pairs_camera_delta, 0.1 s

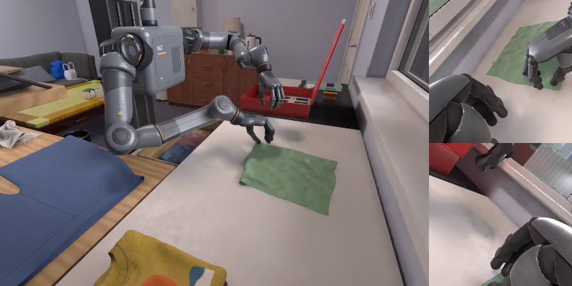R 189 -17 918, 38 81 45, 92 -37 -13, 16, tips 16 30 124, 25 63 125, 6 63 125, -14 63 121. L 228 -167 1000, 1 91 42, -48 -37 80, 42, tips 17 -18 124, 26 -76 125, 6 -76 125, -15 -76 121. Base. Camera 1199, 0 -88 -47

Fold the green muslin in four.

R: position x=+0 y=+6 z=+3 rotation rx=+0.2 ry=+0.0 rz=+0.4 grip=+10 thumb thumb_x=+2 thumb_y=-9 thumb_z=+2 index index_x=+0 index_y=+0 index_z=+0 ring ring_x=+0 ring_y=+0 ring_z=+0 | L: position x=+24 y=+16 z=-15 rotation rx=+0.4 ry=-6.6 rz=-3.4 grip=+2 thumb thumb_x=+0 thumb_y=+1 thumb_z=+0 index index_x=+0 index_y=-1 index_z=+0 middle middle_x=+0 middle_y=+0 middle_z=+0 ring ring_x=+0 ring_y=-1 ring_z=+0 | base forward=+0 left=+0 turn_left=+0.0
